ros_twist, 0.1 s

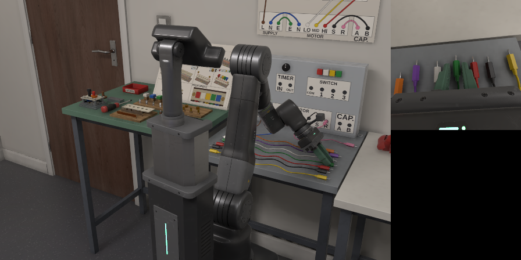R 489 -133 18, 8 -70 -71, -99 -12 1, 21. Base. Camera -795 -580 671, 71 59 -38, 63 -78 -2

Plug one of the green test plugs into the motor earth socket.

twist: {linear: {x: 0.000, y: 0.000, z: 0.000}, angular: {x: 0.00, y: 0.00, z: 0.00}}
gripper: {position: 0.000}
cmd_vel: {linear: {x: 0.000, y: 0.000}, angular: {z: 0.00}}
